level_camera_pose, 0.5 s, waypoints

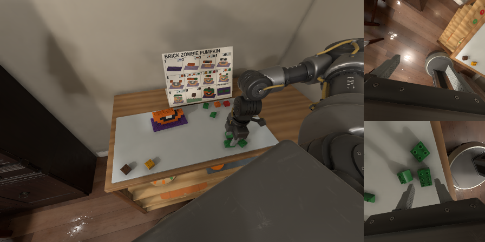R 227 551 358, 0 100 0, 10 0 -100, 48. L -573 238 106, 0 100 0, 87 0 50, 110. Base. Head -30 50. Camera 614, 0 77 64, 100 0 0
R557638339500600500510500400048 L357560276500600500587500550110 B500500500 E500500

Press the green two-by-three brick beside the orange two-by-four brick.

R558639339500600500509500400039 L356560277
